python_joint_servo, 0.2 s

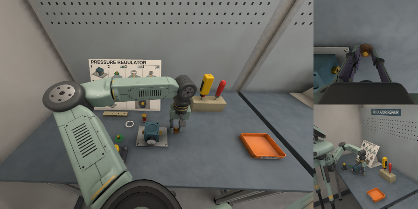R joints -29 107 80 127 70 87 101, 515 -225 26, 0 0 -100, -35 -94 0, 30. Torso joints 598. Base. Camera 235 -27 484, 70 -24 -67, -32 -95 0
arm.servo_j([-0.504, 1.869, 1.398, 2.224, 1.227, 1.525, 1.758])
arm.gripper.move(0.030)
torso.move(0.598)
base.move(0.000, 0.000, 0.000)

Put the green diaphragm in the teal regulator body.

arm.servo_j([-0.505, 1.874, 1.386, 2.219, 1.215, 1.532, 1.761])
